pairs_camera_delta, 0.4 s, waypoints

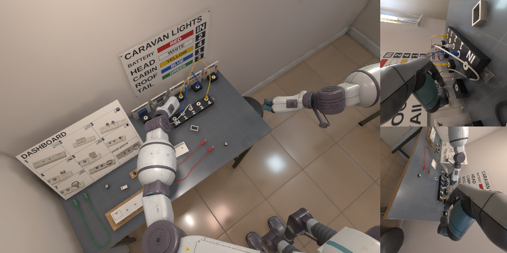R 366 -102 1053, -8 -19 98, -99 11 -6, 8, tips 24 38 133, 26 79 135, 9 55 93. L -137 -125 1193, -46 -32 82, -76 62 -19, 0, tips 25 -44 134, 27 -68 136, 9 -56 79. Base. Camera 1911, 0 -40 -92

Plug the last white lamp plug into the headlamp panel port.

R: position x=+0 y=+0 z=+0 grip=-1 thumb thumb_x=+0 thumb_y=+0 thumb_z=+0 index index_x=+0 index_y=+1 index_z=+0 middle middle_x=+0 middle_y=+0 middle_z=+0 | L: position x=-2 y=+4 z=+9 rotation rx=+0.4 ry=+0.3 rz=-0.1 grip=+1 thumb thumb_x=+1 thumb_y=-11 thumb_z=-6 index index_x=+2 index_y=+10 index_z=-6 middle middle_x=+0 middle_y=+0 middle_z=-1 | base forward=-1 left=+0 turn_left=+0.0
